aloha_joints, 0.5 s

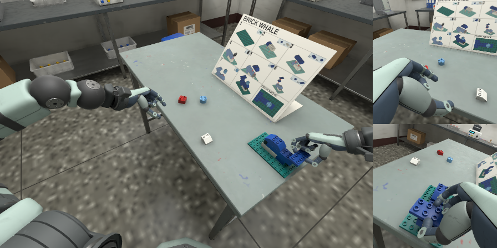R joints 128 50 31 91 11 -53 -63, 485 -217 869, -39 35 -85, 63 78 3, 17, tips 15 19 90, 15 58 92, 5 38 54, -8 36 48. L joints 155 81 38 126 39 -5 -17, 467 225 951, 8 -71 -70, -99 -12 1, 28, tips 13 -11 104, 13 -67 105, 5 -37 62, -8 -34 55. Torso joints 602. Base. Camera 127 25 1332, 62 21 -76, 32 -95 0
[2.701, 1.417, 0.658, 2.203, 0.686, -0.082, -0.305, 0.35, 0.013, -0.011, 0.104, 0.013, -0.067, 0.105, 0.005, -0.037, 0.062, -0.008, -0.034, 0.055, 2.235, 0.879, 0.544, 1.584, 0.196, -0.919, -1.108, 0.21, 0.015, 0.019, 0.090, 0.015, 0.058, 0.092, 0.005, 0.038, 0.054, -0.008, 0.036, 0.048, 0.602, 0.000, 0.000, 0.000]

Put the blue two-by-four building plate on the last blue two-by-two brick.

[2.702, 1.418, 0.658, 2.205, 0.688, -0.081, -0.304, 0.34, 0.012, -0.011, 0.104, 0.012, -0.067, 0.105, 0.005, -0.037, 0.062, -0.008, -0.034, 0.055, 2.286, 0.892, 0.529, 1.602, 0.218, -0.935, -1.105, 0.35, 0.012, 0.010, 0.090, 0.014, 0.068, 0.091, 0.005, 0.037, 0.061, -0.008, 0.033, 0.054, 0.602, 0.000, 0.000, 0.000]
